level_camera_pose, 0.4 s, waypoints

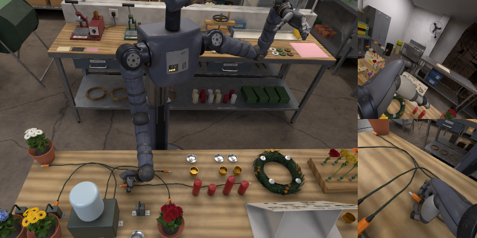R -203 1112 598, -33 90 -30, -40 16 90, 15, tips 17 26 107, 17 69 108, 7 44 74, -10 40 66, -22 39 59. L 497 409 961, -46 40 -79, -80 19 56, 96, tips 15 12 123, 21 -106 124, 4 -106 125, -13 -107 122, -28 -104 102. Base. Camera 1114, 5 71 71, 100 -7 0
R449778400467590470460516590015t500500500i500500500m500500500r500500500l500500500 L624602490454540421420519556096t500500500i500500500m500500500r500500500l500500500 B500500500

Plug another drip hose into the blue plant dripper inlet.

R449778400467590470460516590009t501504500i501495500
